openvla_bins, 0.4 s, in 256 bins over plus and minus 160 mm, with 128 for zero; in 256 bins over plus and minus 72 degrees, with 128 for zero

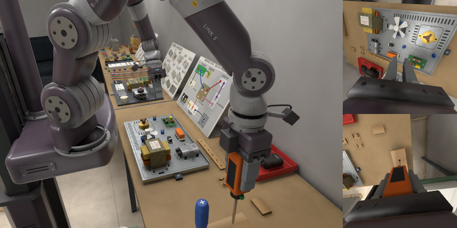R 144 130 509, 2 89 45, 35 41 -84, 46. L -56 -79 1059, 15 99 5, -28 -1 96, 19. Base. Camera 568, -3 -89 -45

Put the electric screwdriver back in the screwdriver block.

130 142 137 128 128 128 98 128 128 128 128 128 128 52 128 128 128
